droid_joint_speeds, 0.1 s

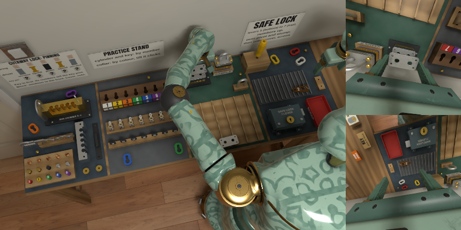R joints 111 55 -91 118 141 -118 103, 421 -240 248, 0 -1 -100, 0 100 -1, 84. L joints 102 25 -110 65 127 -89 64, 601 199 107, 0 0 -100, 0 100 0, 75. Torso joints 322. Base. Camera -15 434 1258, 35 -7 -93, -21 -98 0

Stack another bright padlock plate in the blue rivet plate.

[0.00, 0.00, 0.00, 0.00, 0.00, 0.00, 0.00, 0.23, -0.07, 0.03, 0.00, 0.05, -0.13, 0.13, -0.01, 0.40, 0.000, 0.000, 0.000, 0.00]
